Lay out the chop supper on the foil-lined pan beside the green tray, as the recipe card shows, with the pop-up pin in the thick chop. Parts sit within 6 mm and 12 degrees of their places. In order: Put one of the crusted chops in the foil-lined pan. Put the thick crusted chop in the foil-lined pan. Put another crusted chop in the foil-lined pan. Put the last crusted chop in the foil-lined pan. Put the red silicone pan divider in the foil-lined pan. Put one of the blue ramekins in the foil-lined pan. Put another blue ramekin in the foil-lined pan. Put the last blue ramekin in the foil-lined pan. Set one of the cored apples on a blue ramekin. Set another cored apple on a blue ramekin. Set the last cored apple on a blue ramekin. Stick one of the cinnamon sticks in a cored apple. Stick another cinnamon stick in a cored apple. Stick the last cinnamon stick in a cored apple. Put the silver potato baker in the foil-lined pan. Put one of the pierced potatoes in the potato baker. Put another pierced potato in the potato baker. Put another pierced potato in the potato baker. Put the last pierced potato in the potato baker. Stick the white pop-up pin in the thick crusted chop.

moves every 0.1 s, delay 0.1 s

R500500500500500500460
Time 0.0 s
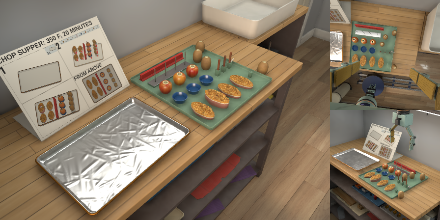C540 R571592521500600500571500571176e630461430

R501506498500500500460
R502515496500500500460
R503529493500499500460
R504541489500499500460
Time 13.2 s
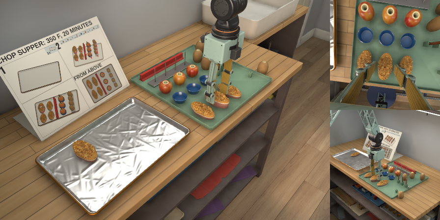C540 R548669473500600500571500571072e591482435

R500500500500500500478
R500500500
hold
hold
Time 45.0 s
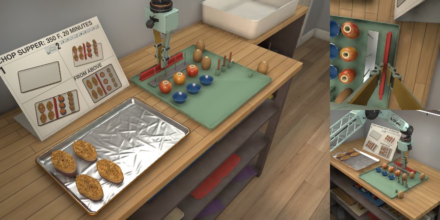C540 R495672534500600500429500571010e569529462

R500486500
R500472499500501500504
R499458497500505500500
R496453488499509500500
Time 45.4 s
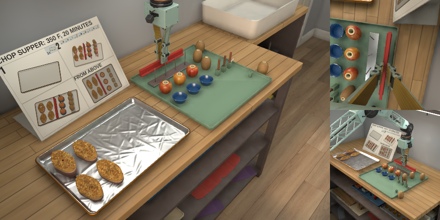C540 R495664534500600501430499572010e571526461

R492455475499514499500
R488466462499516499500
R484475453500517499500
R483486448499517499500
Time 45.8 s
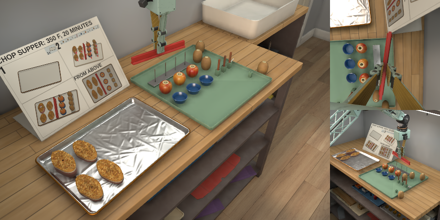C540 R492647523499600501446499584010e573514453

R482492445499518499500
R482496445498517499500
R482499446499517500500
R482502447499517500500
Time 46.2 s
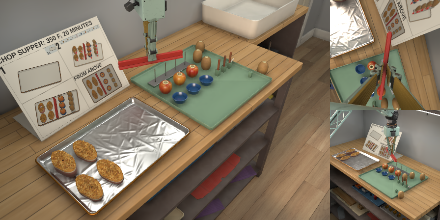C540 R484644500500600501469499595010e569505440

R483504445498517500500
R482505445498517500500
R483505446499517500500
R483506446499517500500
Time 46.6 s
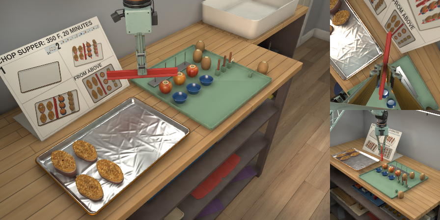C540 R477646478500600501494499600010e564501427

R483507446499517500500
R483508446498517500500
R482507446499517500500
R482507446499517501500
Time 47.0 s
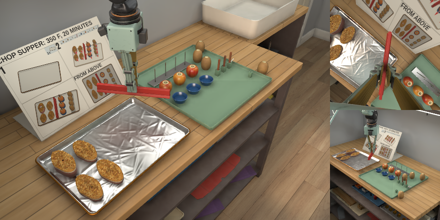C540 R469649456501600501519499598010e559500415

R482508446499517501500
R483508447499517501500
R483509447498517500500
R483509447499517500500
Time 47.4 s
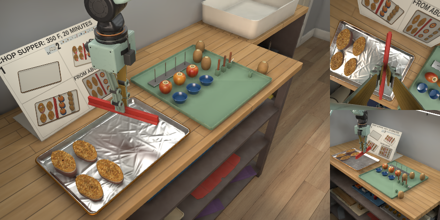C540 R462653434500600501544499590010e554500403

R483510449499516500500
R486510455499514501500
R488511464499512501500
R492512477498508501500
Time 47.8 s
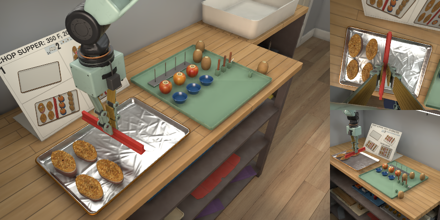C540 R455657414501600501563498578010e548503392

R496512489498504501500
R500509498
R501504501
R500500501500500500500
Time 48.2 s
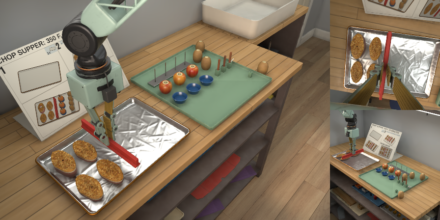C540 R454661409500600500567500574010e546506389

hold
hold
R500507500
R500515500
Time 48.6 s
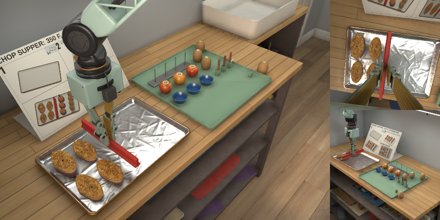C540 R454662409500600500567500574010e546506389

R500521500
R500520500
R500517500
R500512500
